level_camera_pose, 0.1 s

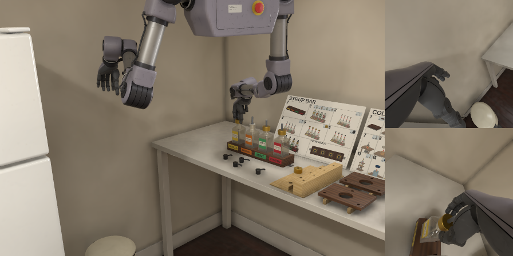R 223 539 1903, 1 100 -1, -23 1 97, 44, tips 15 17 124, 23 76 126, 5 77 125, -11 40 66, -27 37 59. L -350 307 1619, 0 100 0, 43 0 -90, 96, tips 15 12 123, 26 -105 124, 5 -106 125, -16 -106 122, -40 -102 103. Base. Camera 703, -1 29 96, 100 4 0
R556635726501600499477501597044t500500500i500500500m500500500r500500500l500500500 L412577655500600500543500410096t500500500i500500500m500500500r500500500l500500500 B500500500

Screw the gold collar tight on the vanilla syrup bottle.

R556634726500600500435500576044r500500499 L413577655500600500543500410096
